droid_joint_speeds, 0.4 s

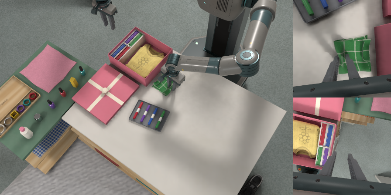R joints 116 61 -102 101 -76 98 -143, 566 -419 198, 0 0 -100, 3 -100 0, 39. L joints 98 19 -107 93 98 -72 67, 616 31 14, 0 -6 -100, -9 -99 6, 24. Torso joints 591. Base. Camera 1302 512 1527, -32 -33 -89, -59 80 -8

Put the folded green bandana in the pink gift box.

[0.00, 0.00, 0.00, 0.00, 0.00, 0.00, 0.00, 0.69, 0.00, -0.03, 0.01, -0.02, 0.00, -0.01, 0.01, 0.88, 0.000, 0.000, 0.000, 0.000]
